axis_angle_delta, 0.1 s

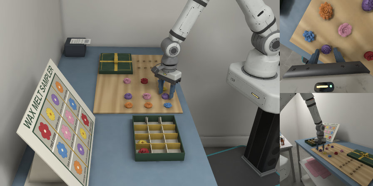R 513 -77 31, 0 0 -100, 43 -90 0, 48. Base. Camera 1108 925 721, -36 -78 -51, -92 40 4

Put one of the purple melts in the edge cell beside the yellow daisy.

position: 0.0 0.0 -0.5
base: 0.0 0.0 0.0
